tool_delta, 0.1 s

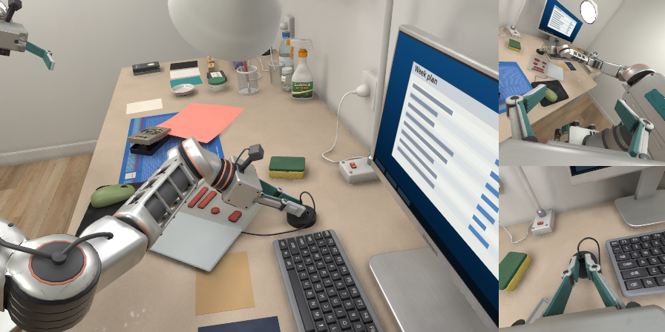R 64 540 662, 79 60 15, 18 1 -98, 15. L -592 245 926, 57 29 -77, -65 -43 -63, 144. Camera 582, -4 54 84, 100 7 0

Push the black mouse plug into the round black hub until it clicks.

R485501510500497500485 L501498501500500500500
